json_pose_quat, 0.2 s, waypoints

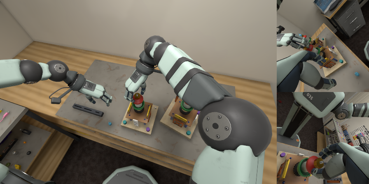R 466 36 235, 0 0 -100, -82 57 0, 37, tips 13 14 105, 20 64 105, 6 64 106, -8 34 55. L 410 182 204, 0 0 -100, -21 98 0, 51, tips 13 -8 105, 20 -71 106, 5 -71 105, -8 -34 56. Base. Camera 219 -87 675, 50 23 -83, 32 -94 -7
{"right": {"position": [0.466, 0.036, 0.235], "rotation": [0.000, 0.464, -0.886, -0.001], "gripper": 0.037, "thumb": [0.013, 0.014, 0.105], "index": [0.020, 0.064, 0.105], "middle": [0.006, 0.064, 0.106], "ring": [-0.008, 0.034, 0.055]}, "left": {"position": [0.410, 0.182, 0.204], "rotation": [0.001, 0.106, -0.994, 0.002], "gripper": 0.051, "thumb": [0.013, -0.008, 0.105], "index": [0.020, -0.071, 0.106], "middle": [0.005, -0.071, 0.105], "ring": [-0.008, -0.034, 0.056]}, "base": [0.000, 0.000, 0.000]}

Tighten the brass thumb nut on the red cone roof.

{"right": {"position": [0.467, 0.036, 0.235], "rotation": [0.001, 0.462, -0.887, -0.001], "gripper": 0.038, "thumb": [0.012, 0.014, 0.105], "ring": [-0.008, 0.034, 0.054]}, "left": {"gripper": 0.050, "index": [0.020, -0.070, 0.106]}}
